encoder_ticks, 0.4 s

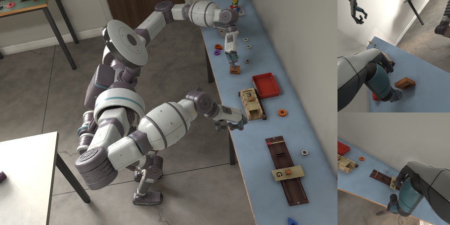R joints 40 118 14 128 96 -58 47, 596 -355 289, 0 0 -100, 100 0 0, 15, tips 24 33 133, 26 83 136, 8 54 93. L joints 108 67 -65 105 119 -70 -72, 688 267 97, 23 -14 -96, 20 98 -9, 43, tips 21 -14 153, 21 -102 155, 9 -54 93. Torso joints 282. Base. Camera 517 -1257 1510, -12 64 -76, 99 -1 -16
2504,3390,2202,3501,3143,1382,2586,15,24,33,133,26,83,136,8,54,93,3274,2808,1308,3248,3401,1250,1226,43,21,-14,153,21,-102,155,9,-54,93,282,0,0,2048

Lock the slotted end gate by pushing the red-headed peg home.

2503,3390,2201,3501,3142,1383,2587,15,24,33,133,26,83,136,8,54,93,3257,2809,1285,3248,3393,1272,1204,21,21,-30,153,22,-85,155,9,-54,93,283,0,0,2048
